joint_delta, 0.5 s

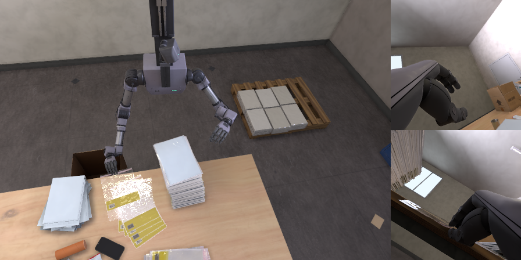R joints 1 20 57 -9 56 29, 529 -388 -3, 92 26 -30, 29 8 95, 1, tips 15 37 124, 21 53 126, 5 54 125, -11 52 122, -30 55 109. L joints 29 35 123 63 -43 10, 589 242 437, 63 -63 -45, -49 12 -86, 40, tips 15 -19 124, 23 -74 126, 5 -75 125, -13 -75 122, -34 -75 109. Torso joints 349. Base. Camera 1352 -10 1608, -58 11 -81, 11 99 6

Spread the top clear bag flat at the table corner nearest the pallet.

R465508587515410491499t500507499i499494499m500494500r501495500l501494500 L500500500500500500501t500500500i500500500m500500500r500500500l500500500 B500500500
